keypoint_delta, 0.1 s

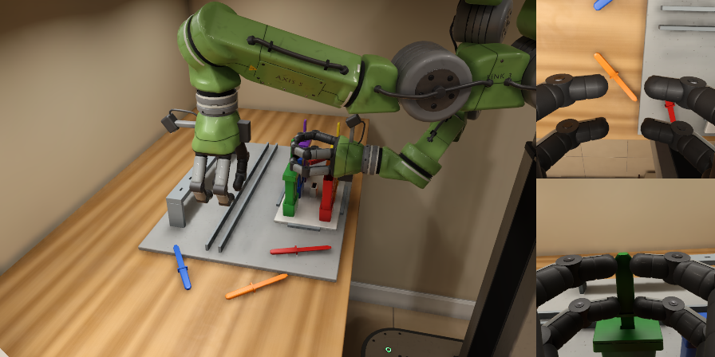R 44 383 802, -97 -2 25, 25 2 97, 8, tips 18 -13 129, 18 11 130, -18 13 130, -18 -12 130. L -75 370 602, 0 100 0, 24 0 97, 24, tips 18 20 131, 18 -20 130, -18 -20 130, -18 20 131. Base. Camera 549, 0 49 87, 100 0 0

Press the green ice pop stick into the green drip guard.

R500512500502501507498500493t500504498i500492495m500491495r500510494 L500500500501500504499500496t500500500i500499500m500499500r500501499 B500500500
